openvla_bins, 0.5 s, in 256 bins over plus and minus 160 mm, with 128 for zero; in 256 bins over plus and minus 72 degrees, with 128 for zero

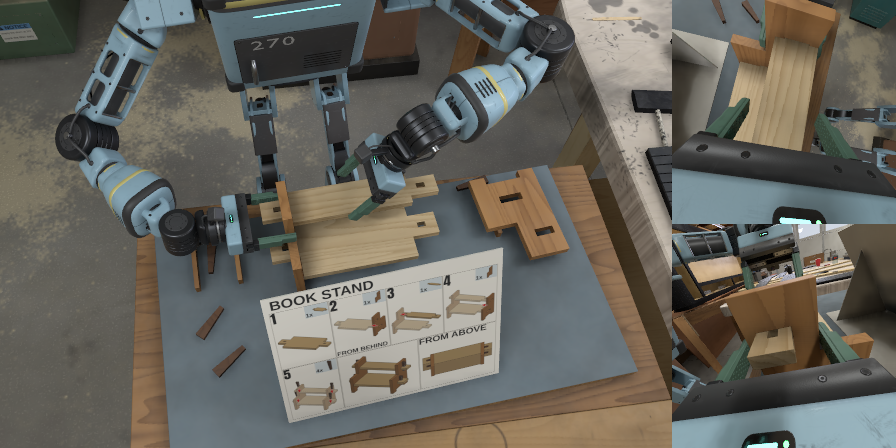R -99 -14 1208, 98 -15 16, 21 86 -47, 85. L 28 -61 1193, -59 49 64, -21 -86 46, 92. Base. Camera 1227, 0 -47 -88

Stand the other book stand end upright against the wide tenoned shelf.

128 128 128 128 128 128 173 210 121 105 140 121 98 254 128 128 128
